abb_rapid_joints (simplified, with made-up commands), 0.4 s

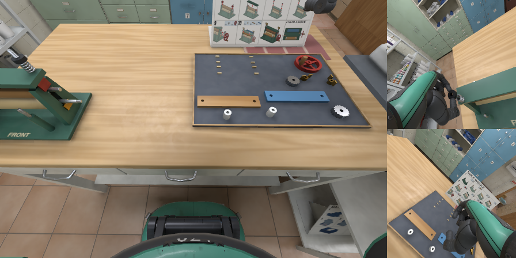R joints 126 62 -74 122 89 -90 51, 463 -167 279, 1 0 -100, 98 18 1, 18, tips 16 23 107, 17 70 107, 6 43 74, -10 40 66, -21 39 60. L joints 88 107 -58 90 95 -68 -1, 434 630 205, 4 1 -100, -97 -24 -5, 10, tips 18 -29 106, 18 -63 108, 6 -45 66, -10 -42 58, -21 -41 53. Torso joints 157. Base. Head 0 46. Camera 180 0 378, 50 0 -87, 0 -100 0
T_ROB_R: MoveAbsJ [126.0,62.1,-74.3,122.4,88.7,-90.3,51.0], v10, fine, tool0;
T_ROB_R: g_MoveTo 18.4;
T_ROB_R: Set_thumb [16.5,23.4,106.7];
T_ROB_R: Set_index [17.1,70.3,107.4];
T_ROB_R: Set_middle [6.2,43.4,74.2];
T_ROB_R: Set_ring [-9.8,40.2,65.8];
T_ROB_R: Set_little [-21.5,38.8,59.6];
T_ROB_L: MoveAbsJ [88.2,106.6,-57.7,90.0,94.9,-67.6,-0.6], v10, fine, tool0;
T_ROB_L: g_MoveTo 9.6;
T_ROB_L: Set_thumb [18.1,-29.4,106.3];
T_ROB_L: Set_index [17.6,-63.4,108.2];
T_ROB_L: Set_middle [6.3,-44.6,66.2];
T_ROB_L: Set_ring [-9.7,-41.7,58.5];
T_ROB_L: Set_little [-21.4,-40.6,53.3];
Set_torso [156.5];
Set_base [0.0,0.0,0.0];
Set_head [0.0,46.0];

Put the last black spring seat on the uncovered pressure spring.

T_ROB_R: g_MoveTo 18.5;
T_ROB_R: Set_thumb [16.8,22.6,106.7];
T_ROB_R: Set_middle [6.2,43.1,73.5];
T_ROB_R: Set_ring [-9.9,40.2,65.4];
T_ROB_R: Set_little [-21.3,38.8,59.6];
T_ROB_L: MoveAbsJ [88.1,107.1,-58.7,90.3,95.7,-66.4,-0.7], v20, fine, tool0;
T_ROB_L: g_MoveTo 6.7;
T_ROB_L: Set_thumb [17.9,-31.0,105.5];
T_ROB_L: Set_index [18.0,-60.1,106.9];
T_ROB_L: Set_middle [6.3,-44.6,65.7];
T_ROB_L: Set_ring [-9.8,-42.2,57.9];
T_ROB_L: Set_little [-21.0,-40.6,53.0];
